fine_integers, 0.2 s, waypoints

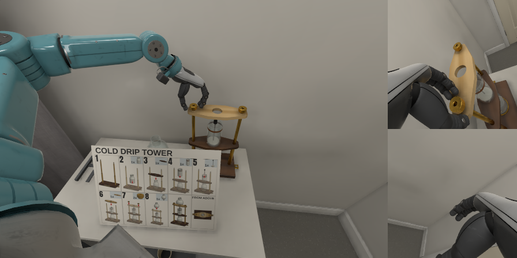R 611 -490 397, 0 0 -100, 100 -1 0, 86, tips 15 -4 124, 24 97 126, 6 97 125. L 532 304 340, 0 0 -100, -81 58 0, 40, tips 16 -19 124, 24 -74 125, 6 -75 124. Base. Head 33 42. Camera 137 45 653, 62 40 -67, 54 -84 0
61078,-48988,39717,22265,22150,-10,8559,1532,-355,12429,2372,9718,12556,627,9690,12532,53240,30375,34000,14367,-27901,35,4037,1610,-1926,12391,2367,-7424,12505,619,-7503,12441,0,0,0,5737,7329

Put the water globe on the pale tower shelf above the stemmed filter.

61077,-48988,39717,22266,22150,-10,8619,1491,-441,12426,2366,9785,12548,623,9710,12532,53241,30376,34500,14377,-27898,33,4051,1533,-1911,12448,2366,-7454,12499,594,-7406,12543,2,5,0,5717,7329
